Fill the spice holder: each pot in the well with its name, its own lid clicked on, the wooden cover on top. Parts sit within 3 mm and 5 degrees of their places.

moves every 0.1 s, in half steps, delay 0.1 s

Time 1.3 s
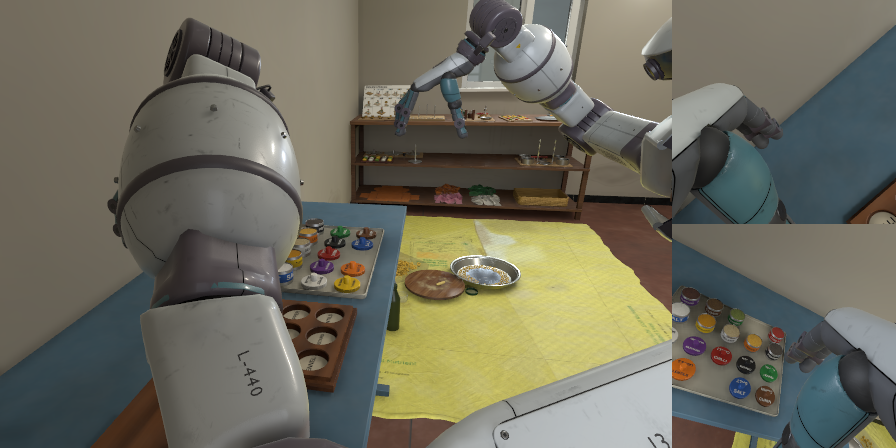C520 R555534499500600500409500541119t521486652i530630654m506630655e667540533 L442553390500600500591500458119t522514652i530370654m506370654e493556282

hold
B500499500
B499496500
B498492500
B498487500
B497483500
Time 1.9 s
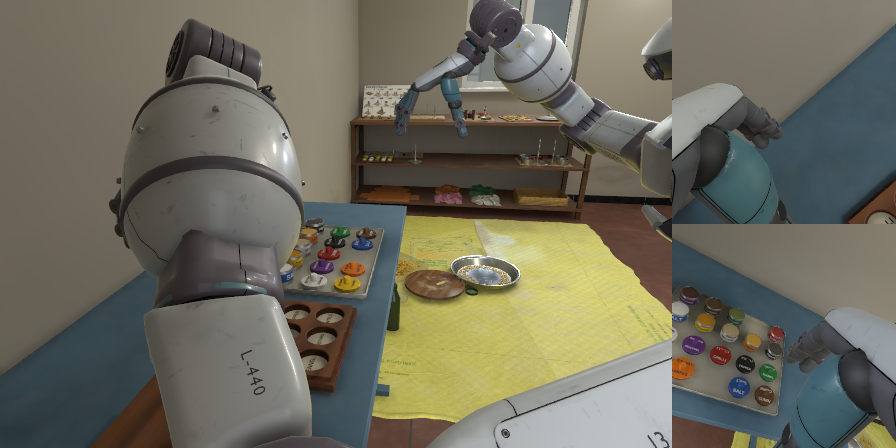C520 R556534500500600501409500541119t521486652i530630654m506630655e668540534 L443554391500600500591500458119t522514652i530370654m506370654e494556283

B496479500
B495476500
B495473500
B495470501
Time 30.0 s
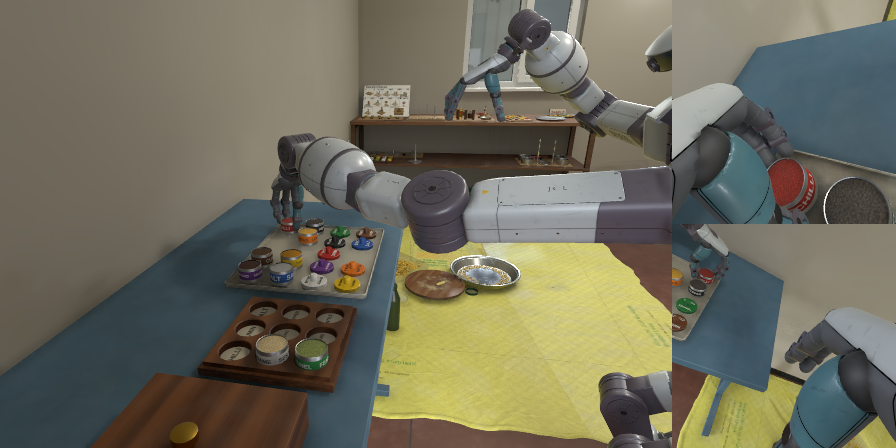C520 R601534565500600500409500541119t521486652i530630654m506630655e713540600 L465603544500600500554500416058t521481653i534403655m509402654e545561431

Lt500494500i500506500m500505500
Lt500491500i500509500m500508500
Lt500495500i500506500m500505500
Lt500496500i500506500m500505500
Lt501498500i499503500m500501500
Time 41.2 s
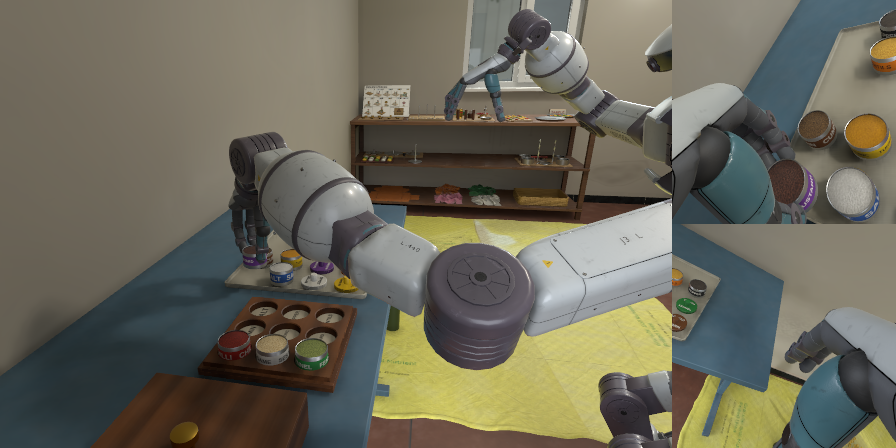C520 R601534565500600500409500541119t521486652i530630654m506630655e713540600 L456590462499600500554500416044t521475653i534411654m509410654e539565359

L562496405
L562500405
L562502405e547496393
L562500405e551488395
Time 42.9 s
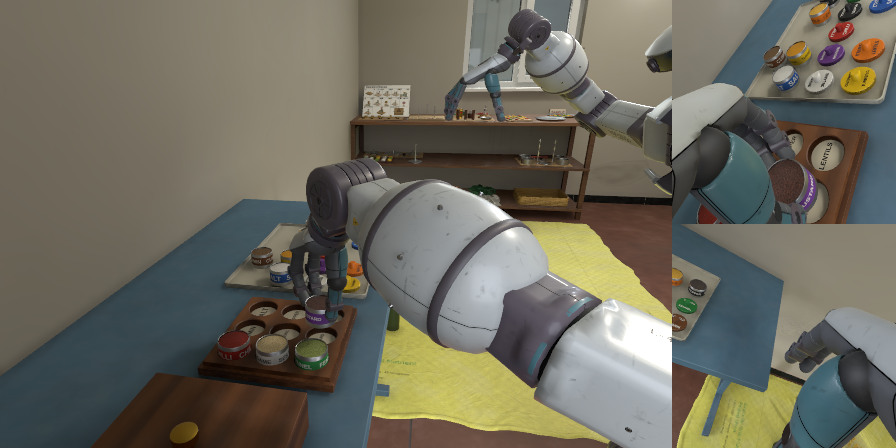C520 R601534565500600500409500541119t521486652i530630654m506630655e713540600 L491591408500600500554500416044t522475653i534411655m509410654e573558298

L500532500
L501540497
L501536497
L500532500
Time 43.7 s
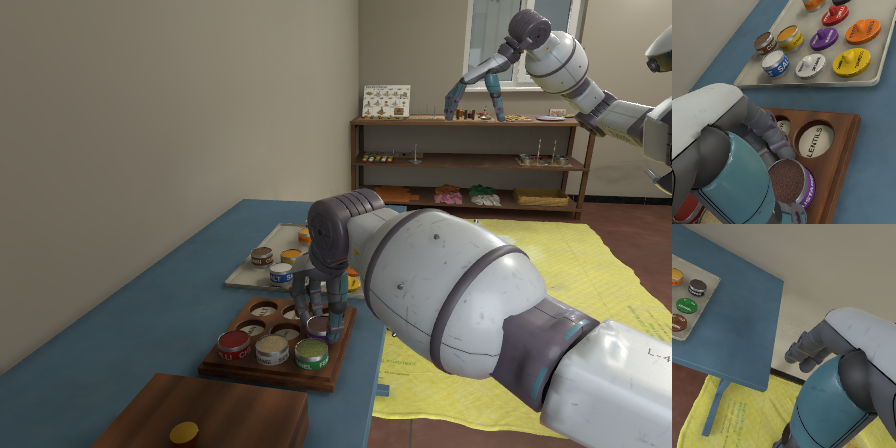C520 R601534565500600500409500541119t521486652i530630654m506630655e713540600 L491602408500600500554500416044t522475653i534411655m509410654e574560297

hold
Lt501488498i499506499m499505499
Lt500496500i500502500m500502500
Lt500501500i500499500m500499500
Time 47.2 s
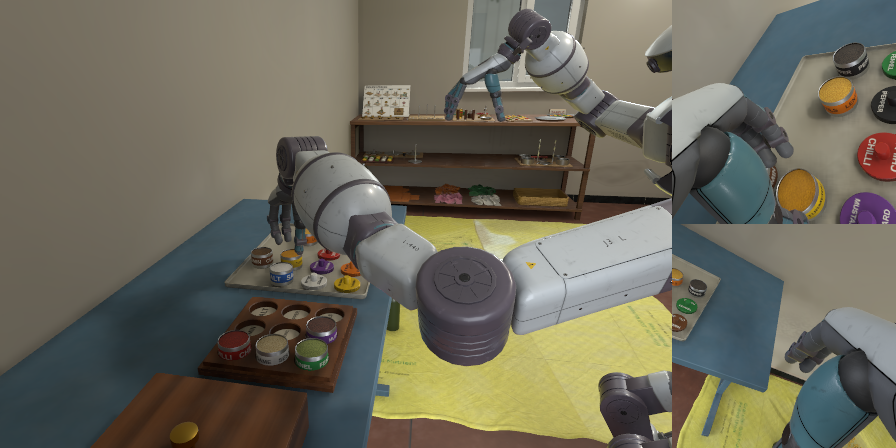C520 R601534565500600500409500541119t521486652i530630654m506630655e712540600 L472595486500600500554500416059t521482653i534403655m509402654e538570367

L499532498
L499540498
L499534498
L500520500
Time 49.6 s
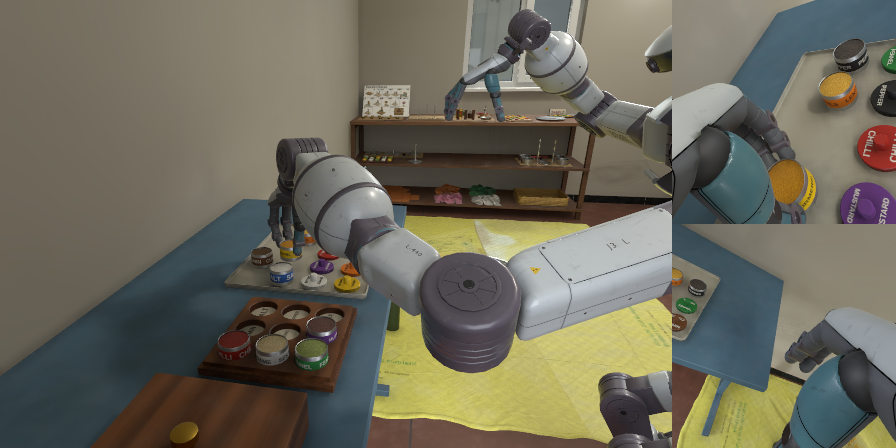C520 R601534565500600500409500541119t521486652i530630654m506630655e713540600 L472593482499600500554500416044t521475653i534411655m509410654e539570363

L504486390e523492406
L503498388e526498409
L504500390e531496408
L504500390
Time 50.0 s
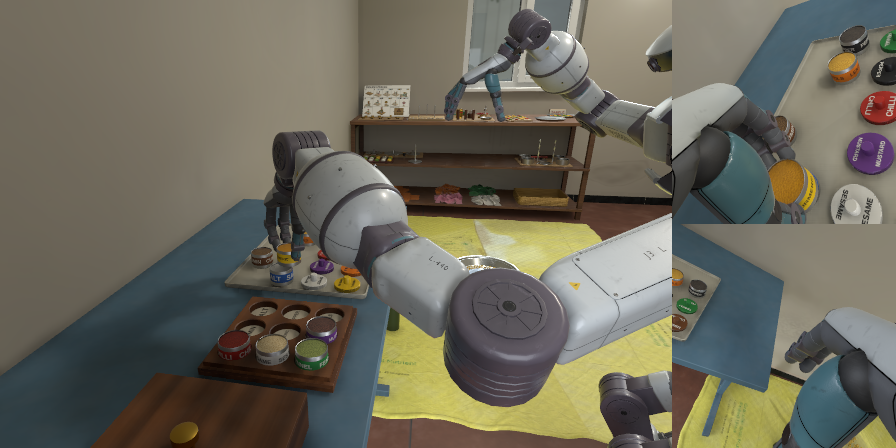C520 R601534565500600500409500541119t521486652i530630654m506630655e713540600 L473589461499600500554501416044t521475653i534411655m509410654e543568345

L504498390
L503500388
L503502388
L503502391e544482421
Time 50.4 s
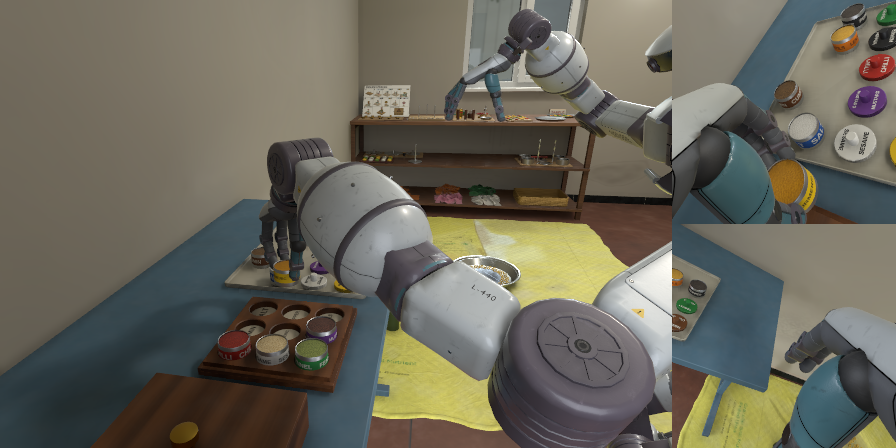C520 R601534565500600500409500541119t521486652i530630654m506630655e713540600 L474589438499600500554501416044t521475653i534411655m509410654e551567327

L504502400e542480429
L504504411e539482439
L502508434
L500510457
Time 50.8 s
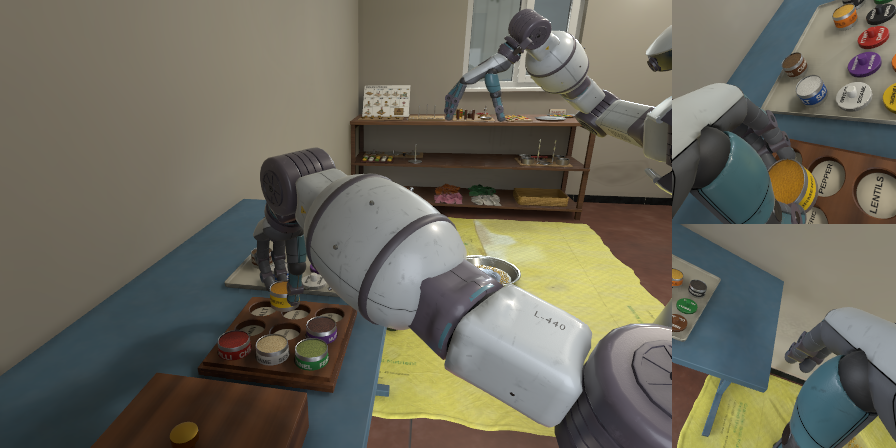C520 R601534565500600500409500541119t521486652i530630654m506630655e713540600 L475590418499600500554501416044t521475653i534411655m509410654e560564312

L500508478
hold
hold
hold
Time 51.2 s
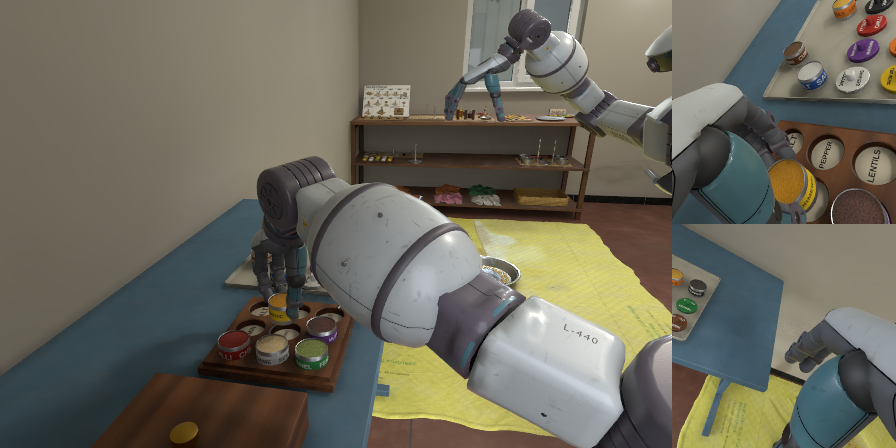C520 R601534565500600500409500541119t521486652i530630654m506630655e713540600 L475591412500600500554501416044t521475653i534411655m509410654e563563308

L498516501
L498532501
L500540500
L500536500
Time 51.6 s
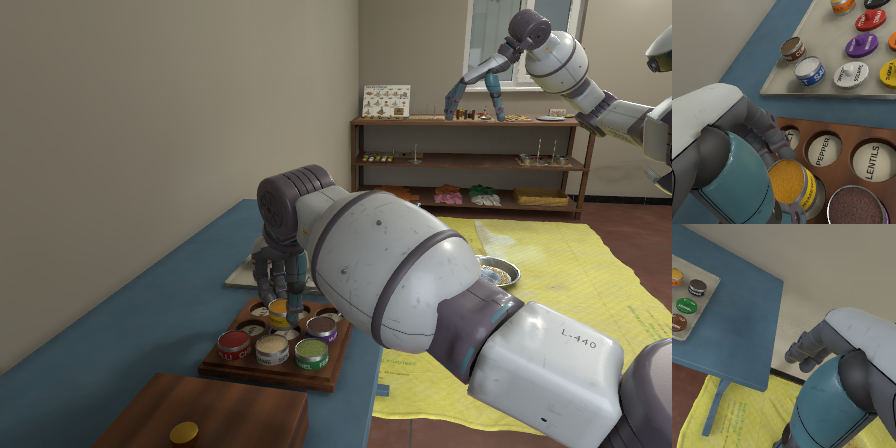C520 R601534565500600500409500541119t521486652i530630654m506630655e713540600 L475595412500600500554500416044t521475653i534411655m509410654e564564308

L500532500
L502528499
L500516500
L500504500
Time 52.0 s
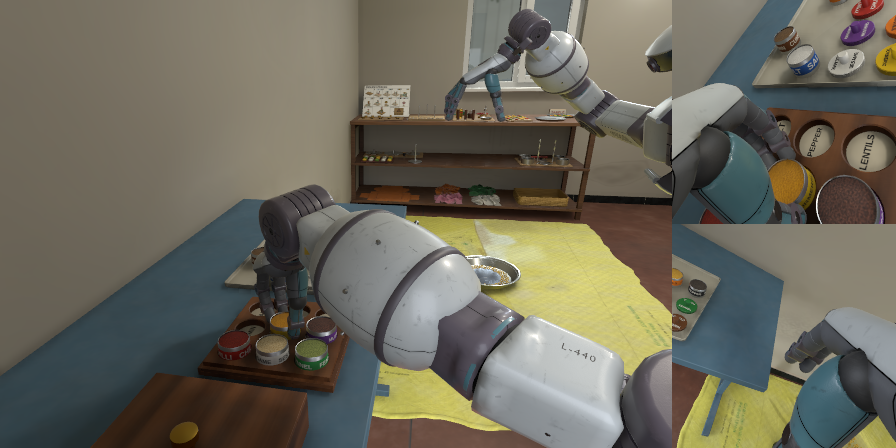C520 R601534565500600500409500541119t521486652i530630654m506630655e713540600 L475602412500600500554500416044t521475653i534411655m509410654e565566308

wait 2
L500500500t501491499i500505499m500504499
Lt500499500i500501500m500501500
Lt500501500i500499500m500499500
hold
Lt500501500i500499500m500499500
Li500499500m500499500
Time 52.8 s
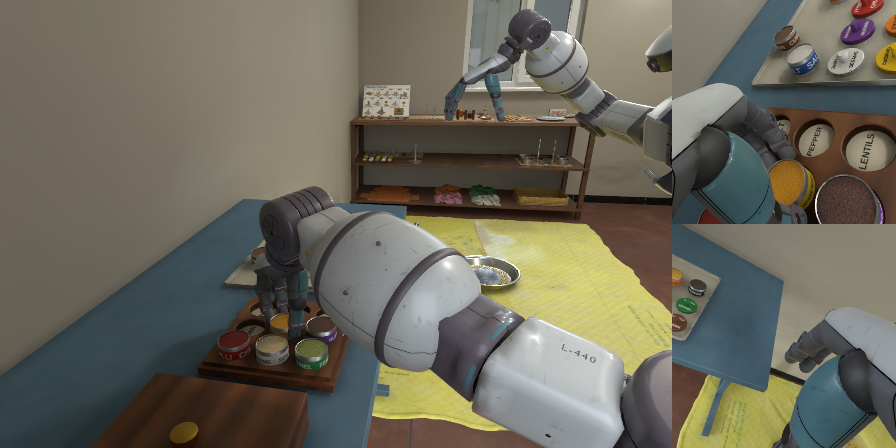C520 R601534565500600500409500541119t521486652i530630654m506630655e713540600 L475602412500600500554500416048t521477653i534409655m509409654e565566308

Lt500504500i500495500m500495500
Lt500505500
Lt500503500
Lm500499500
L500490500t501501500i500498500m500498500
L498472501
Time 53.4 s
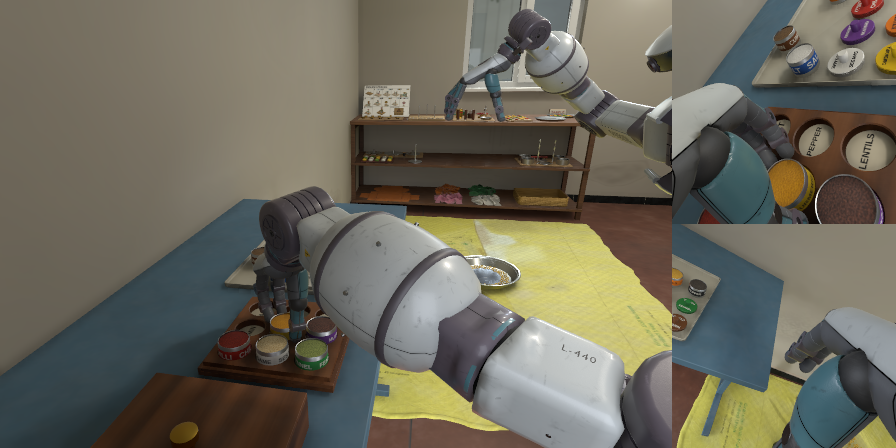C520 R601534565500600500409500541119t521486652i530630654m506630655e713540600 L475602412500600500554500416056t521481653i534404655m509404655e565566308

L495456518
L488452544
L482464574e454500561
L474480598e445504581
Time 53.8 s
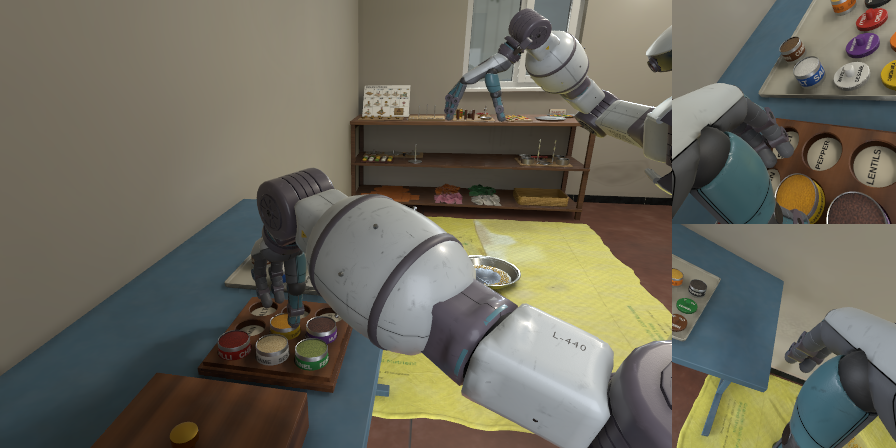C520 R601534565500600500409500541119t521486652i530630654m506630655e713540600 L474594415500600500554501416059t522482653i534403655m509402655e562565311

L470494611
L470500615
L471500612
L469500613
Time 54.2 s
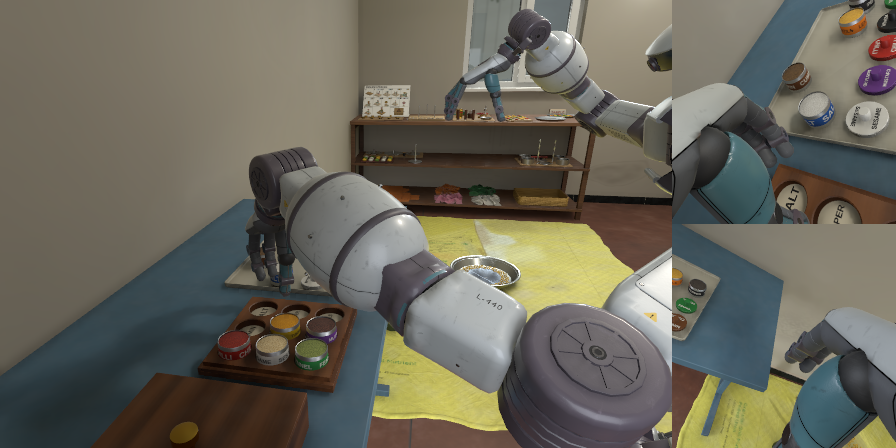C520 R601534565500600500409500541119t521486652i530630654m506630655e713540600 L468592436501600500554500416059t522482653i534403655m509402655e550567329

L470500615e460500603
L470502615e462494606
L469500613e467492607
L471502612e473492608
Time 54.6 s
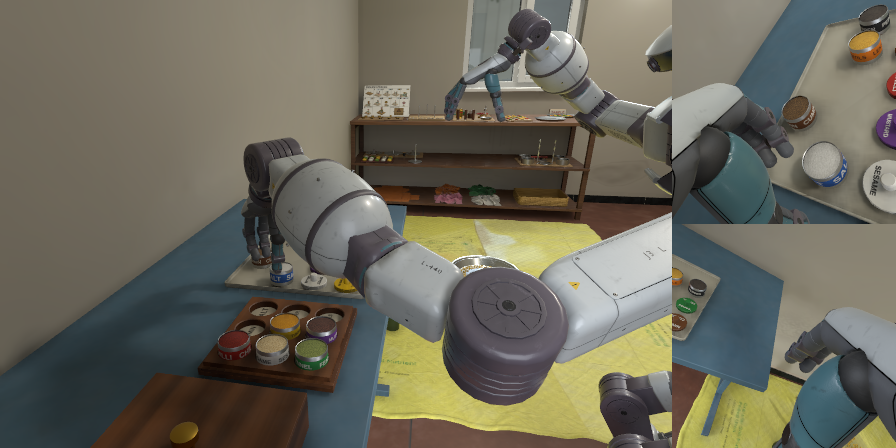C520 R601534565500600501409500541119t521486652i530630654m506630655e713540600 L462592459501600500554500416059t522482653i534403655m509402655e542568351

L471504610
L474508603
L478512584
L483516559
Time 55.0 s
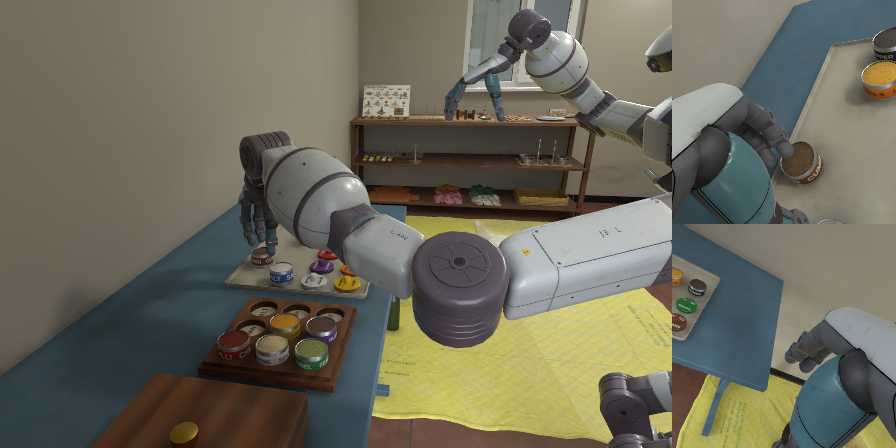C520 R601534565500600501409500541119t521486652i530630654m506630655e712540600 L456592481501600500554499416059t522482653i534403655m509402655e537566373

L489514531
L495510510
hold
hold
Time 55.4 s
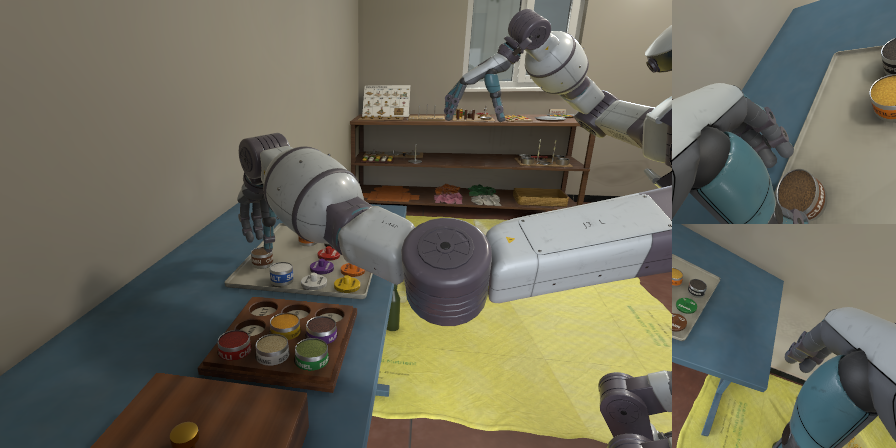C520 R601534565500600500409500541119t521486652i530630654m506630655e713540600 L454595490500600500554500416059t522482653i534403655m509402655e536566382

hold
L500516500
L500532500
L500542500
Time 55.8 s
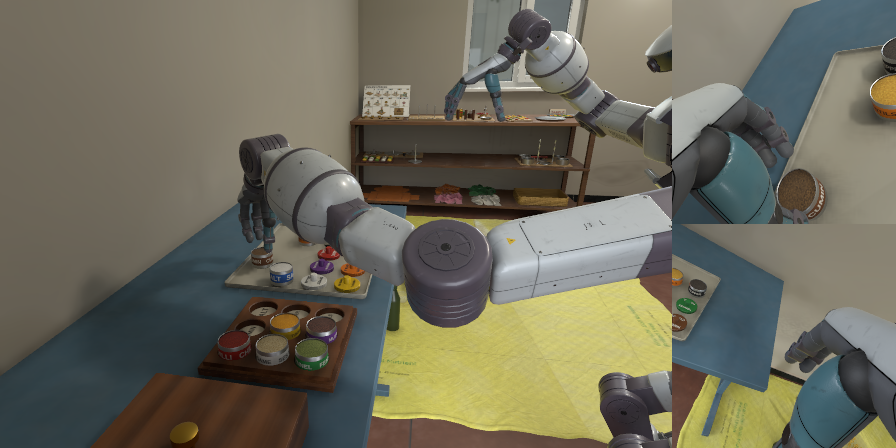C520 R601534565500600500409500541119t521486652i530630654m506630655e713540600 L454595490500600500554500416059t522482653i534403655m509402655e536566381

L500534500
L500522500
hold
hold
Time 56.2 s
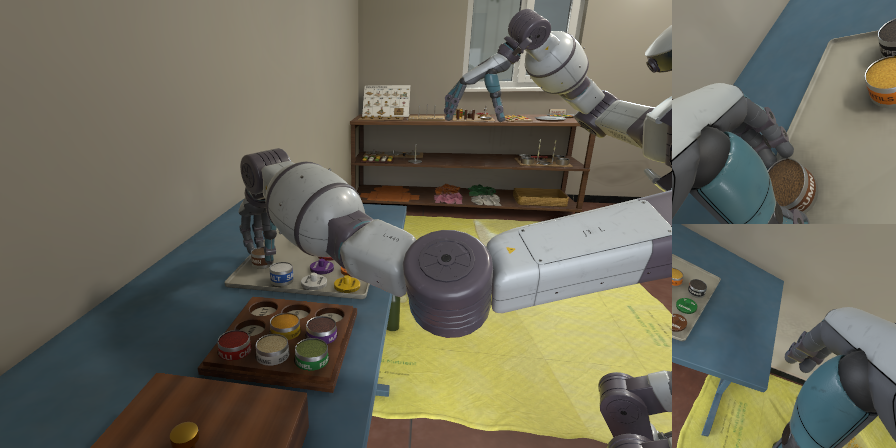C520 R601534565500600500409500541119t521486652i530630654m506630655e713540600 L454603490500600500554500416059t522482653i534403655m509402655e537570381

Lt500497500i499502500m500502500
Lt500494500i499506500m500505500
Lt500491500i500509500m500509500
Lt500495500i500505500m500505500
Lt500496500i500505500m500505500
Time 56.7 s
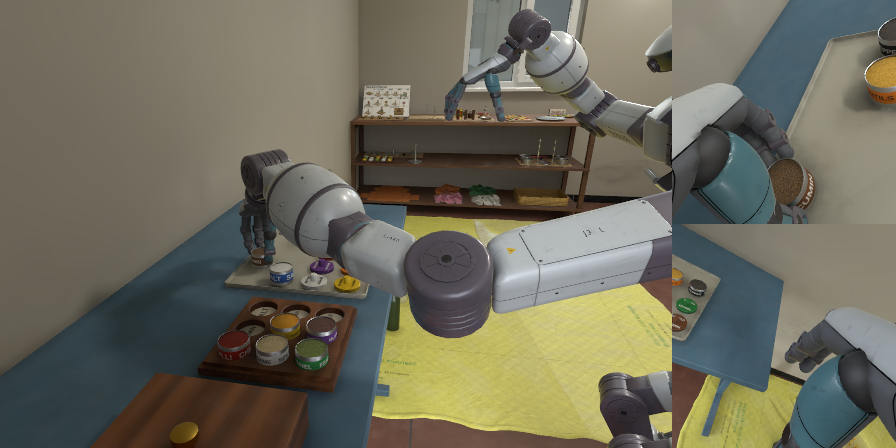C520 R601534565500600500409500541119t521486652i530630654m506630655e713540600 L453603490500600500554500416049t522477653i533408655m509407655e537570381

Li500502499m500501499
Lt500491498i499505499m499504499
Lt501484497i499507499m499506498
Lt501483497i499508499m499507498
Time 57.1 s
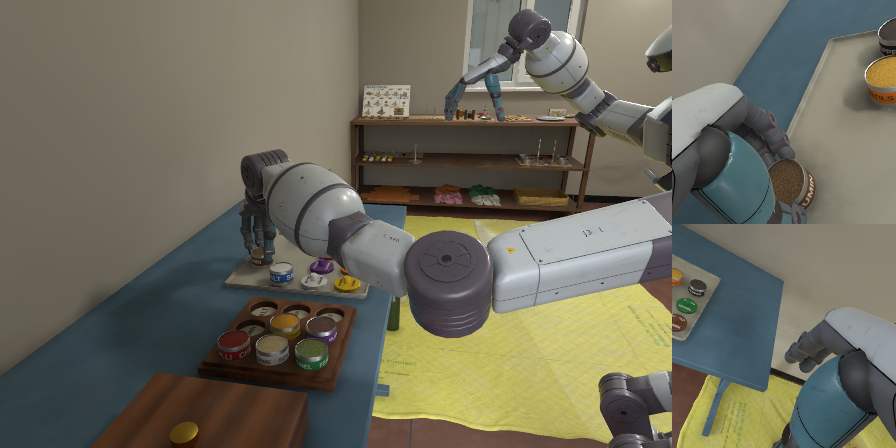C520 R601534565500600500409500541119t521486652i530630654m506630655e713540600 L453603490500600500554500416045t521475653i534410654m509409654e537570381

Lt501483497i499510498m500509498
hold
hold
L500482500
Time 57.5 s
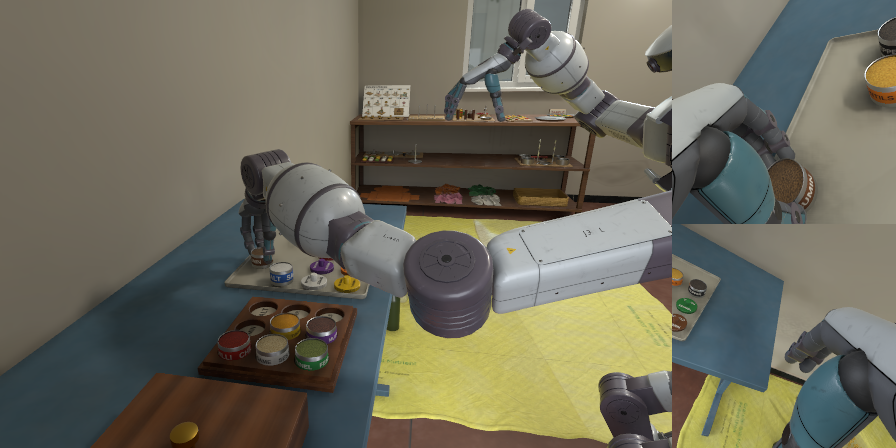C520 R601534565500600500409500541119t521486652i530630654m506630655e713540600 L453603490500600500554500416044t521475653i533411655m509410654e537570381

L501462497e495476496
L501442480
L504438455
L505450423
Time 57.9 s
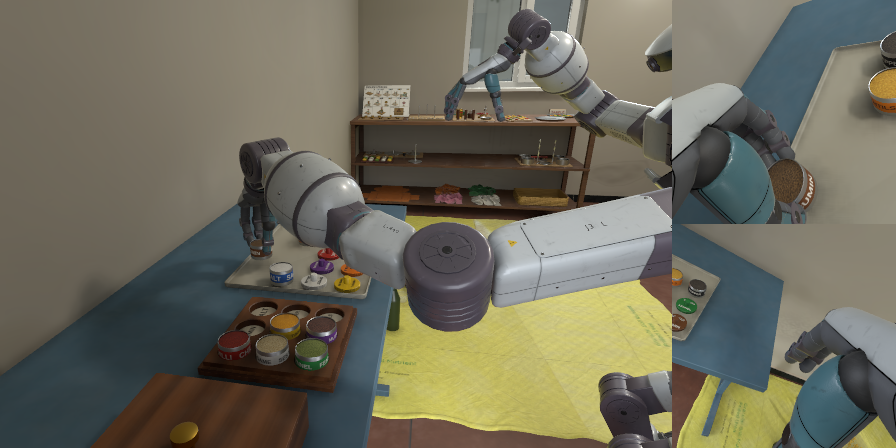C520 R601534565500600500409500541119t521486652i530630654m506630655e713540600 L454595487500600500554500416044t521475653i533411654m509410654e536566380

L505470401
L506488389
L508496387e516502404
L509500389e520500403
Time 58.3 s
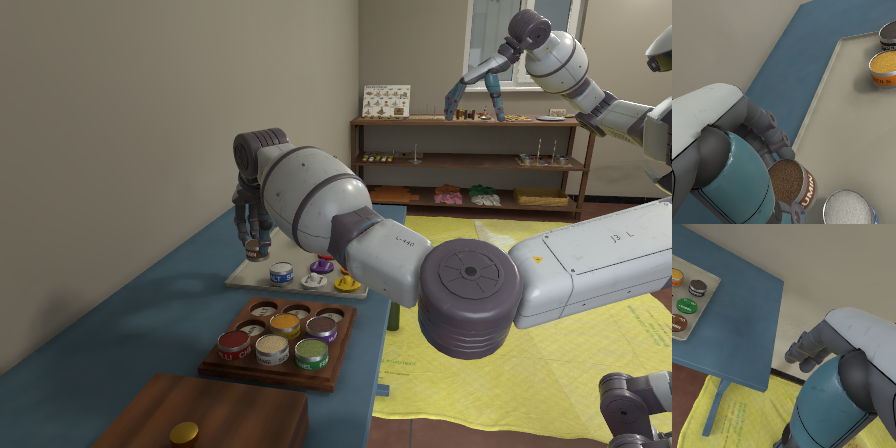C520 R601534565500600500409500541119t521486652i530630654m506630655e713540600 L455589468499600500554501416044t521475653i533411654m509410654e538566364

L509500389
L507498390
L508500387
L508502387
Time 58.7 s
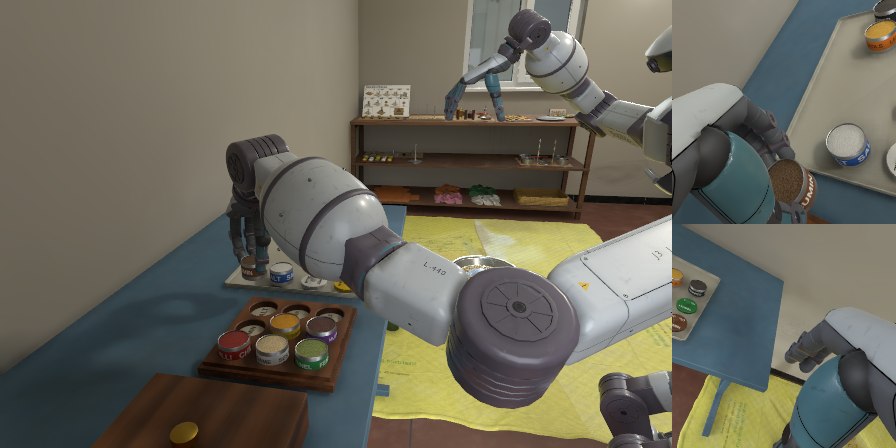C520 R601534565500600500409500541119t521486652i530630654m506630655e713540600 L457589445499600500554501416044t521475653i533411654m509410654e543566345

L506502389e534492420
L507502397e533486426
L506504410e531490437
L505510435
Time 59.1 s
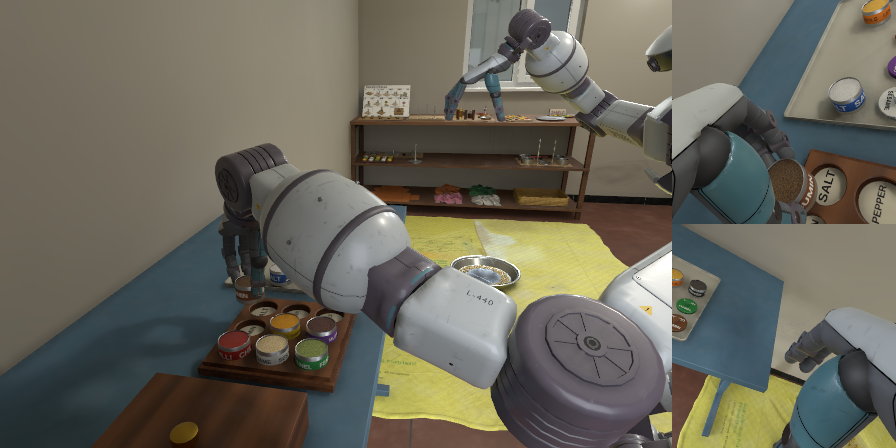C520 R601534565500600500409500541119t521486652i530630654m506630655e713540600 L459589423499600500554501416044t521475653i533411654m509410654e550565328

L502510456
L500508478
L500502493
hold
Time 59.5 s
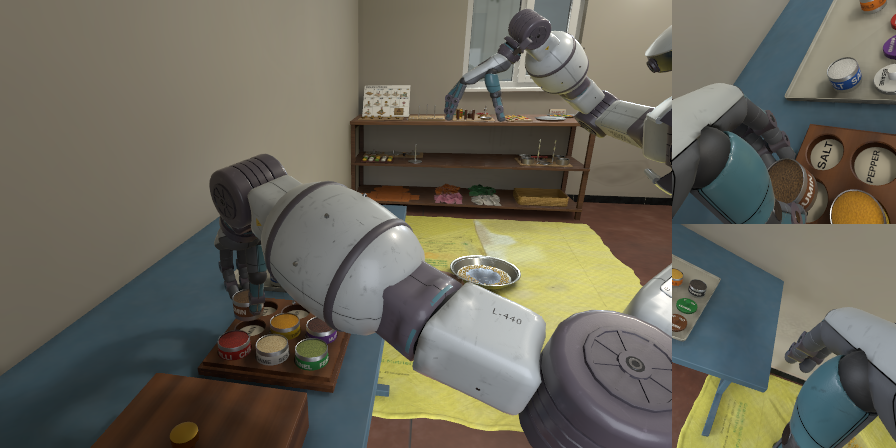C520 R601534565500600500409500541119t521486652i530630654m506630655e713540600 L459591415500600500554501416044t521475653i533411654m509410654e555565321

hold
hold
L500516500
L500530500
L500540500
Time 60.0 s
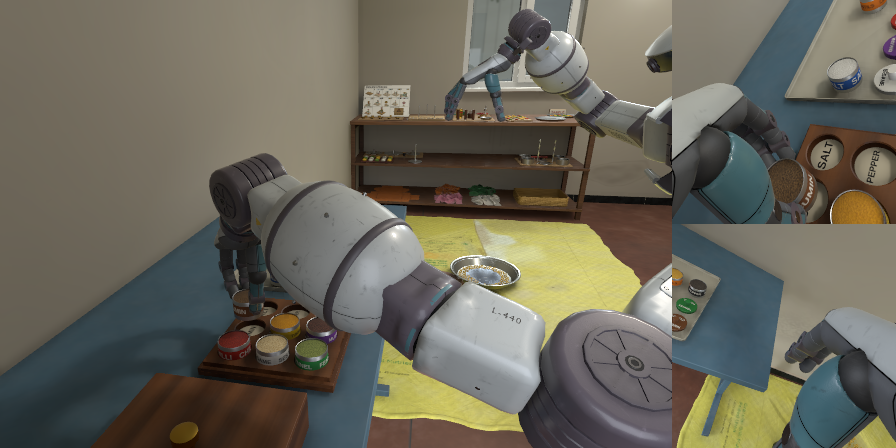C520 R601534565500600500409500541119t521486652i530630654m506630655e713540600 L459591415500600500554500416044t521475653i533411654m509410654e555565321

L499536498
L500534500
L500526500
L502516499
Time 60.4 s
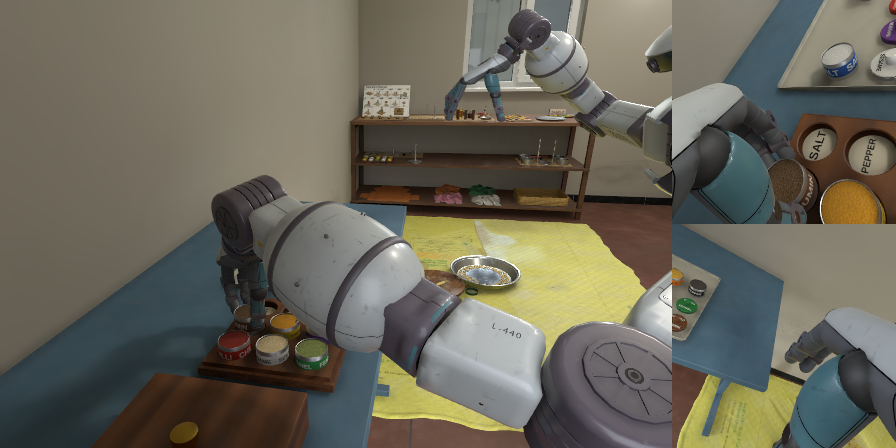C520 R601534565500600500409500541119t521486652i530630654m506630655e713540600 L459599415500600500554500416044t521475653i533411654m509410654e556568321

L502506499
hold
hold
Lt501487498i499507499m500506499
Lt500496500i500502500m500502500
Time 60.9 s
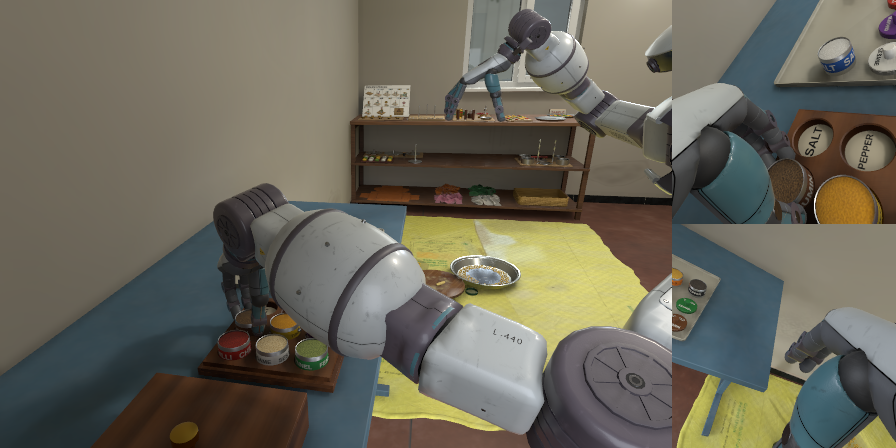C520 R601534565500600500409500541119t521486652i530630654m506630655e713540600 L459602415500600500554500416044t521475653i533411654m509410654e556569320

Lt500501500i500499500m500499500
L500500500
Lt500501500i500499500
Li500499500m500499500
Lt500503500i500497500m500497500
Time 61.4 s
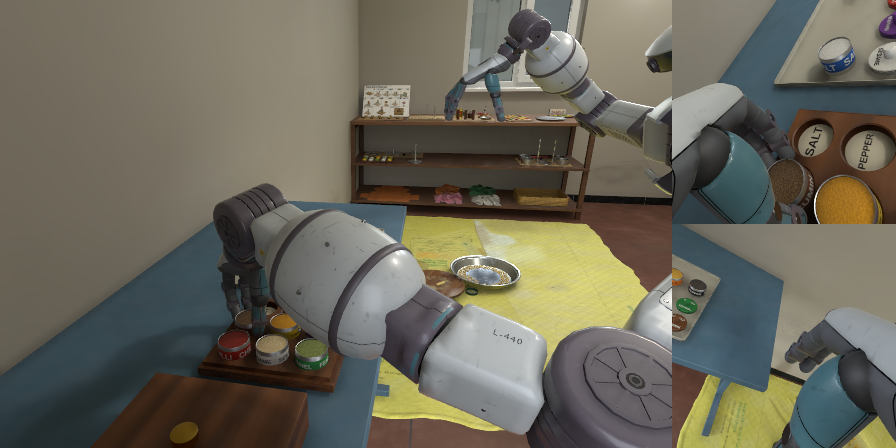C520 R601534565500600500409500541119t521486652i530630654m506630655e713540600 L459602415500600500554500416048t521477654i534409655m509409655e556569320

Lt500504500i500495500m500495500
Lt500503500i500496500
Li500498500m500498500
L500496500
L499480503t501502500i500498500m500498500
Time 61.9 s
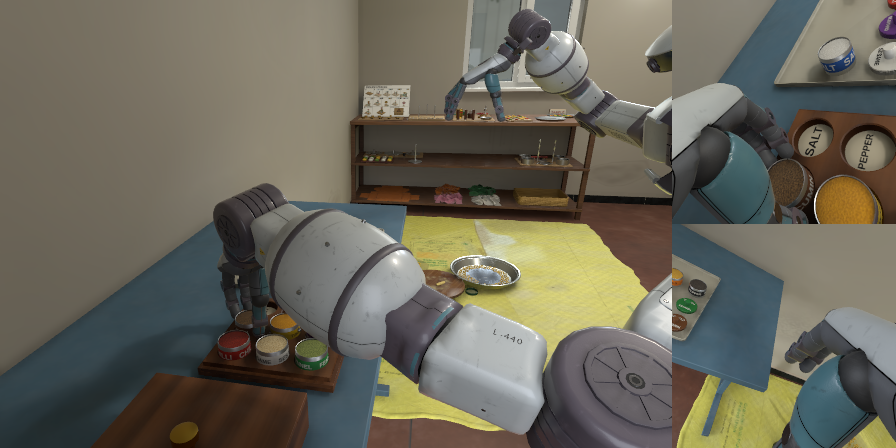C520 R601534565500600500409500541119t521486652i530630654m506630655e713540600 L459602415500600500554500416056t521480654i534404655m509404655e556569320

L501462509
L507452533
L513458563e477486534
L518472593e469494551
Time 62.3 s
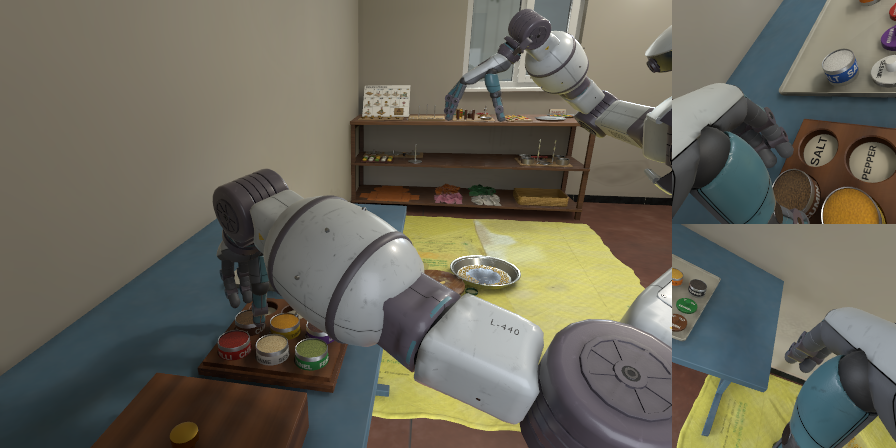C520 R601534565500600500409500541119t521486652i530630654m506630655e712540600 L460595418500600500554500416059t522482654i534403655m509402655e554568322

L522488610e467502562
L525500620e468510568
L524500621e471508569
L524500618e470506575
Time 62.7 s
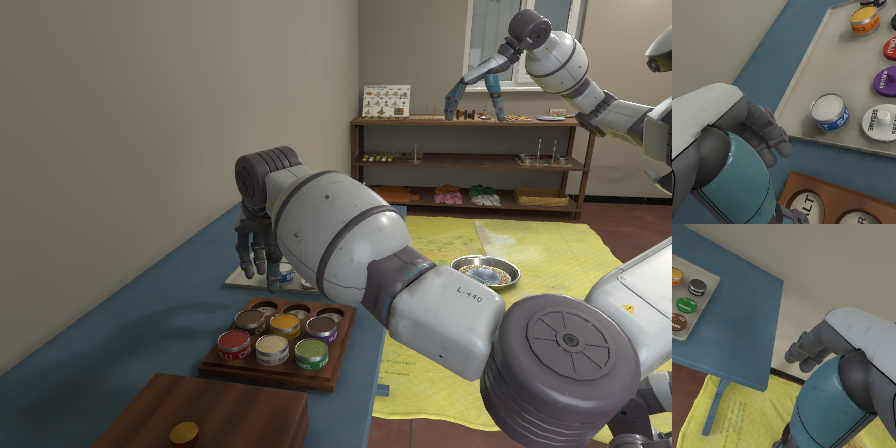C520 R601534565500600500409500541119t521486652i530630654m506630655e713540600 L464592439500600500554500416059t522482654i534402655m509402655e548567334

L524502618e472506578
L524500618
L525500620
L525500620
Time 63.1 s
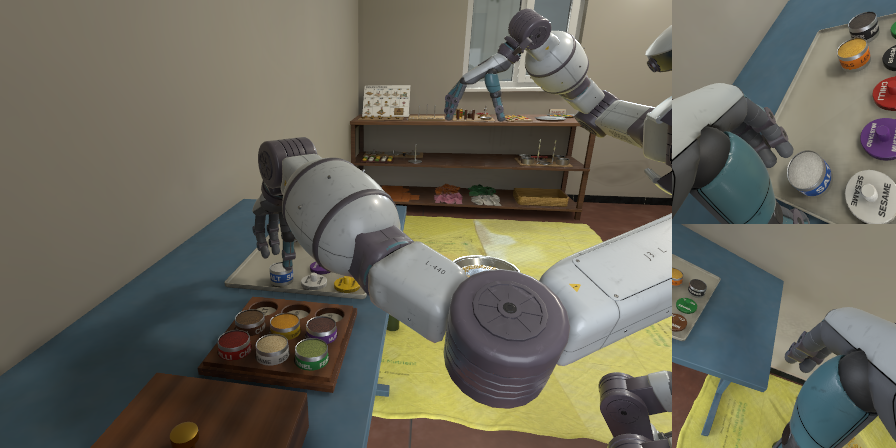C520 R601534565500600500409500541119t521486652i530630654m506630655e713540600 L468592463500600500554500416059t522482654i534402655m509402655e542569350

L524500618
L524500618e484494589
L524500618e486490593
L524500618e490492595
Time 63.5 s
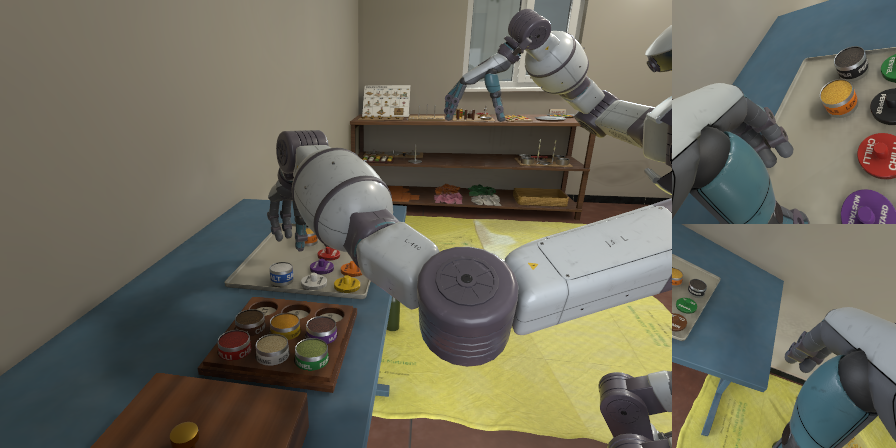C520 R601534565500600500409500541119t521486652i530630654m506630655e713540600 L473592487500600500554500416059t522482654i534402655m509402655e538569368

L523502616e495496599
L523506612e499496594
L521506601e502494587
L518512575
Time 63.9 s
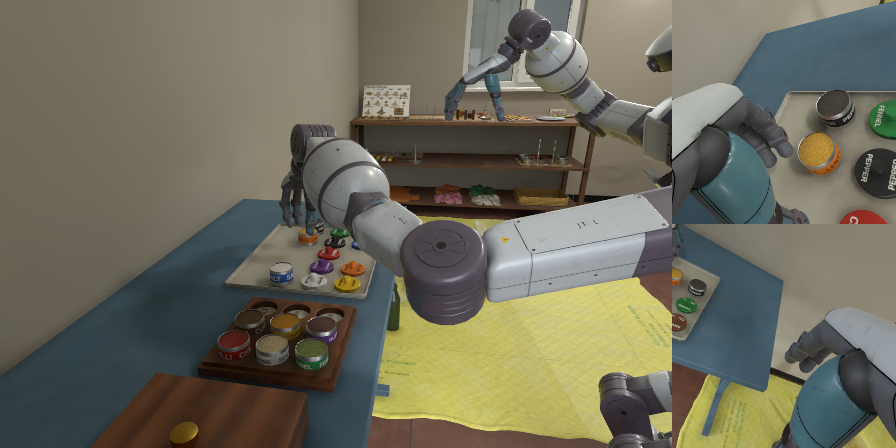C520 R601534565500600500409500541119t521486652i530630654m506630655e713540600 L477592508500600500554499416059t522482654i534402655m509402655e537567388

L509516547
L503514519
hold
hold
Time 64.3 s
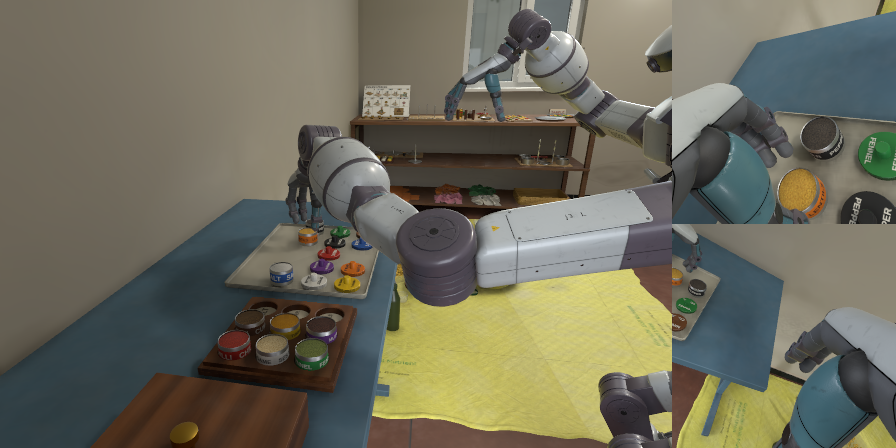C520 R601534565500600500409500541119t521486652i530630654m506630655e713540600 L480595522500600500554500416059t522482654i534402655m509402655e537568398

hold
L500516500
L500530500
L500540500
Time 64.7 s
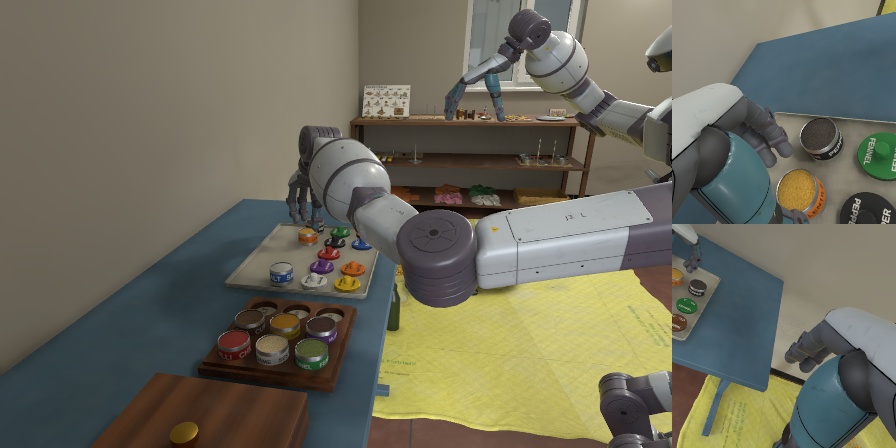C520 R601534565500600500409500541119t521486652i530630654m506630655e713540600 L480596522500600500554500416059t522482654i534402655m509402655e538568398

L498532501
L500520500
L500508500
hold
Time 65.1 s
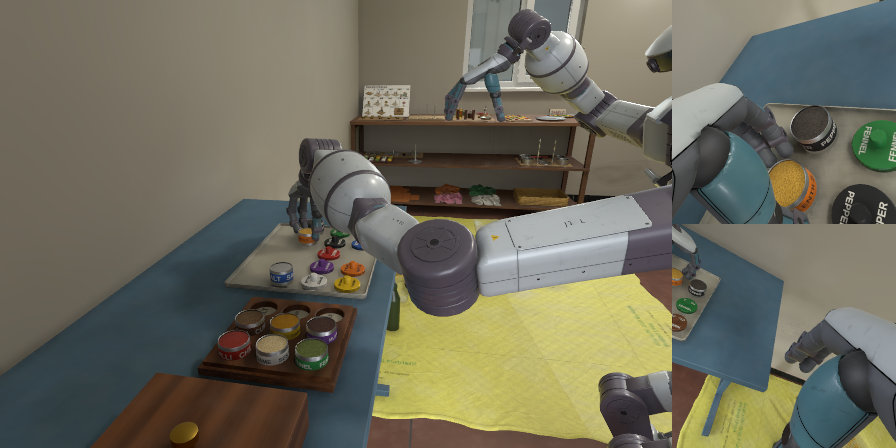C520 R601534565500600500409500541119t521486652i530630654m506630655e713540600 L480602522500600500554500416059t522482654i534402655m509402655e538572397

Lt500497500i500502500m500502500
Lt500494500i500505500m500506500
Lt500491500i500509500m500509500
Lt500495500i500505500m500506500
Lt500496500i500506500m500506500
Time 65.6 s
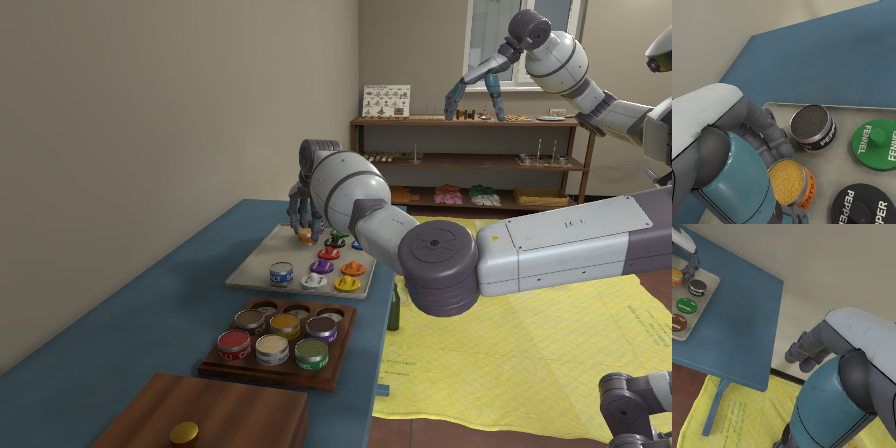C520 R601534565500600500409500541119t521486652i530630654m506630655e713540600 L480602522500600500554500416049t522477654i534407655m509407655e538572397

Lt500497499i500502499m500502499
Lt500490498i499504499m500504498
Lt501484497i499506499m500506498
Lt501483497i499507499m500507498
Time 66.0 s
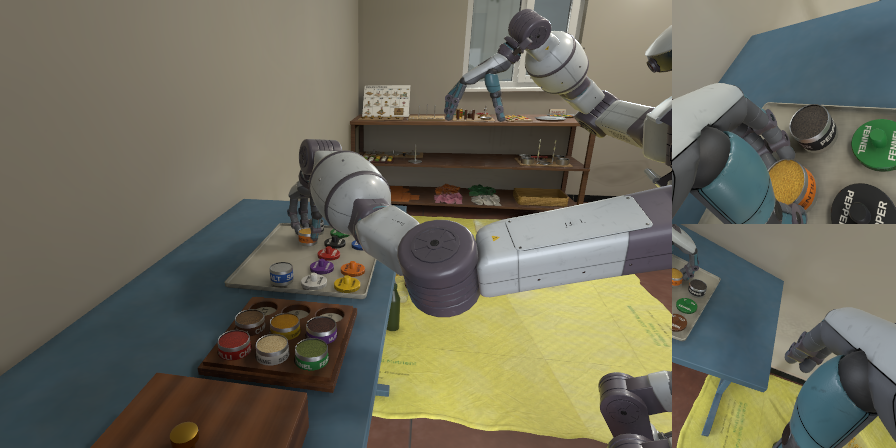C520 R601534565500600500409500541119t521486652i530630654m506630655e713540600 L480602522500600500554500416045t522475653i534410654m509410654e538572397

Lt501483497i499509499m500509498
hold
hold
L500482500
L501462494
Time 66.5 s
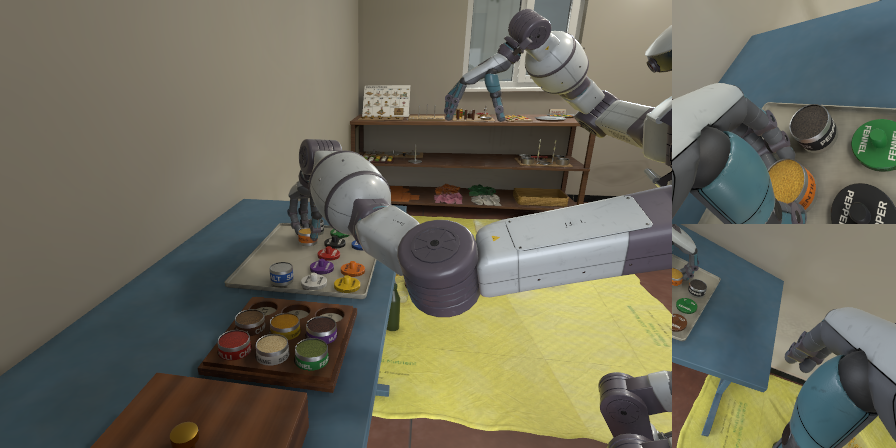C520 R601534565500600500409500541119t521486652i530630654m506630655e713540600 L480602522500600500554500416044t522474653i534410655m509410655e538572397

L505442478
L507440452e489472457
L510450424
L512468401
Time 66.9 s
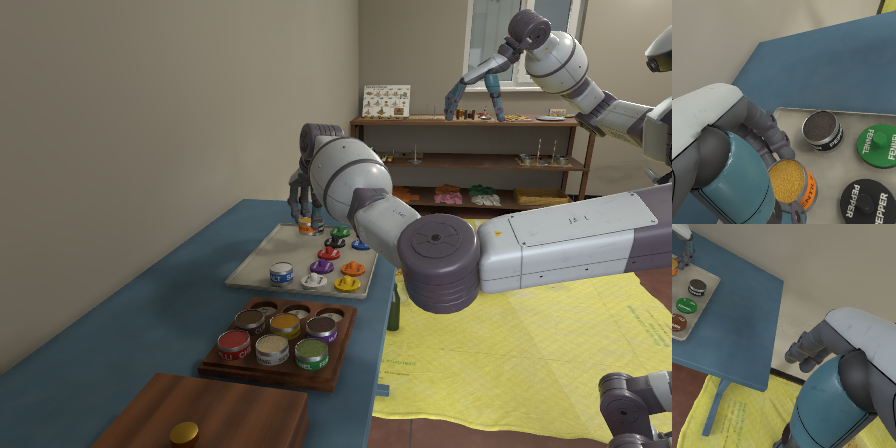C520 R601534565500600500409500541119t521486652i530630654m506630655e713540600 L481591516499600500554501416044t522474653i534410655m509410655e537568393

L515490388
L515496388
L517502386e512504390
L518500388
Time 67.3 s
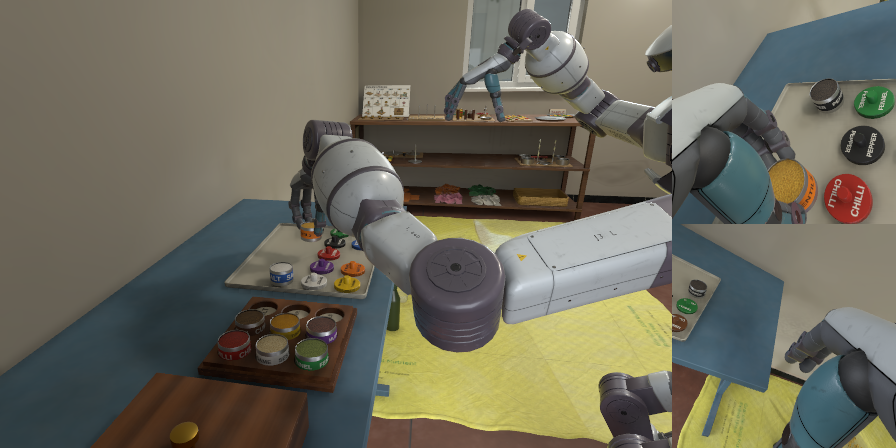C520 R601534565500600500409500541119t521486652i530630654m506630655e713540600 L484589494499600501554501416044t522475653i534410655m509410655e538569373

L517500386
L517502386
L515500388
L515500388
